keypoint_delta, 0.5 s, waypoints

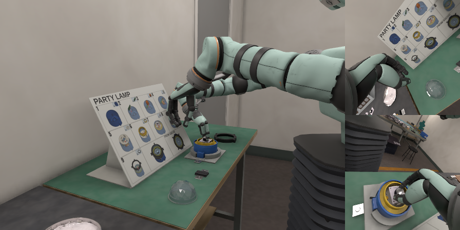R 125 328 1001, 26 96 7, 28 -1 -96, 8, tips 13 25 104, 13 54 105, 5 38 53. L 23 184 689, 0 100 0, 89 0 -46, 7, tips 12 -29 104, 18 -49 105, 4 -49 106. Camera 401, 0 23 97, 100 1 0

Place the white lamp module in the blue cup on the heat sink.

R499505501503499492498500506t501513496i502486495m500500500 L500500500496500502504500498t500500500i500500500m500500500
